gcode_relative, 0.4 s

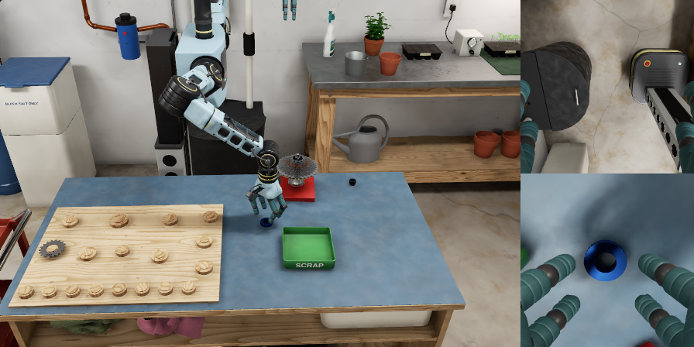R 283 -540 45, 0 0 -100, -73 68 0, 46, tips 19 -31 130, 19 31 131, -19 31 130, -19 -31 131. L 382 421 398, 0 0 -100, 0 -100 0, 112, tips 19 66 131, 19 -66 131, -19 -66 131, -19 66 131. Base. Camera 262 -1739 1031, 0 82 -57, 100 0 0

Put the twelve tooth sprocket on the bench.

T1 G91 G1 X26.2 Y45.3 Z74.9 A0.2 B0.0 C-17.0 S46.8
T2 G91 G1 X0.1 Y0.4 Z-0.1
